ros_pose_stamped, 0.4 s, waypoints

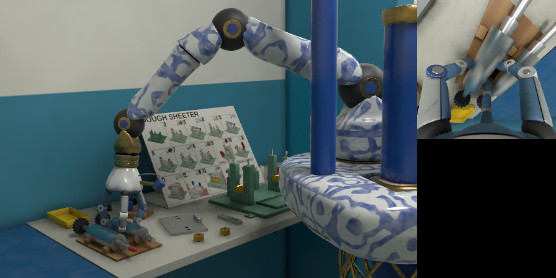R 137 580 32, -8 13 -99, -54 83 16, 48, tips 0 -39 147, 24 15 147, -24 15 147. Base. Camera -976 555 407, 97 -17 -15, -18 -98 -3
pose: {position: {x: 0.1370, y: 0.5796, z: 0.0317}, orientation: {x: 0.284, y: -0.956, z: -0.075, w: 0.021}}
gripper: {position: 0.0475}
thumb: {thumb_x: 0.0000, thumb_y: -0.0385, thumb_z: 0.1470}
index: {index_x: 0.0240, index_y: 0.0149, index_z: 0.1472}
middle: {middle_x: -0.0243, middle_y: 0.0149, middle_z: 0.1474}
base: {forward: 0.0000, left: 0.0000, turn_left: 0.000}

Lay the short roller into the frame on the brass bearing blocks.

pose: {position: {x: 0.1368, y: 0.5792, z: 0.0313}, orientation: {x: 0.284, y: -0.956, z: -0.069, w: 0.020}}
gripper: {position: 0.0000}
thumb: {thumb_x: 0.0000, thumb_y: 0.0041, thumb_z: 0.1270}
index: {index_x: -0.0099, index_y: -0.0076, index_z: 0.1222}
middle: {middle_x: 0.0093, middle_y: -0.0085, middle_z: 0.1215}
base: {forward: 0.0004, left: 0.0002, turn_left: 0.000}
